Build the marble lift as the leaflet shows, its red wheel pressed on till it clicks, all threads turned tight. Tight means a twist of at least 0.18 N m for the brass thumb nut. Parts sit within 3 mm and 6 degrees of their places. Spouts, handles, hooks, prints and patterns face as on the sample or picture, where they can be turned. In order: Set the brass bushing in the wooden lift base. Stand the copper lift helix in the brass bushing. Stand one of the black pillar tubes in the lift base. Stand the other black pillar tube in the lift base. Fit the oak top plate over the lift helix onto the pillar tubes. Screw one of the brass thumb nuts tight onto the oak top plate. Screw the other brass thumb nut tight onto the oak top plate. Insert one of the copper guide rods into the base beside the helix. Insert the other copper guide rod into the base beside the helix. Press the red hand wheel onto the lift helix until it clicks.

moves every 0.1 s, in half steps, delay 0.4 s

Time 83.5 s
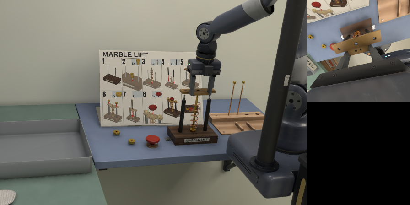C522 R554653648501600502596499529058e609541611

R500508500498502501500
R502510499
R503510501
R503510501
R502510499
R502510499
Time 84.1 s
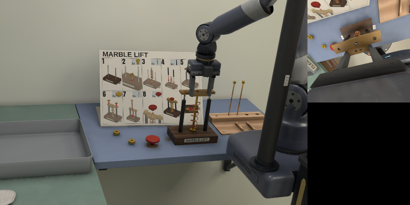C522 R554655648500600501596500528058e608541611

R503510501
R503508501
R502510499
R500510500
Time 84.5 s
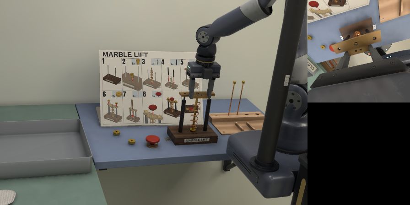C522 R554657648500600501596500528058e606542612

R501508502
R503508501
R503508501
R501506502
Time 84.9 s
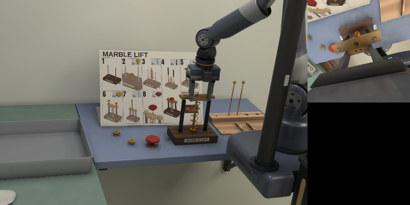C522 R554660648500600501596500528058e605542613

hold
hold
R500500500500498500512
hold
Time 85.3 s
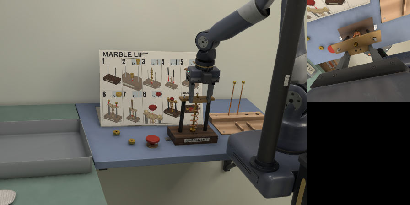C522 R554661648501600501596499528058e604543614

hold
R503498501499500503500
hold
hold
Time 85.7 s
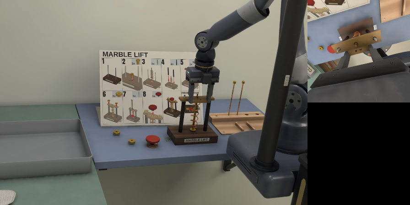C522 R554661648501600501596498528068e604543614

hold
hold
R502480499500498500472
R498464497500496500500
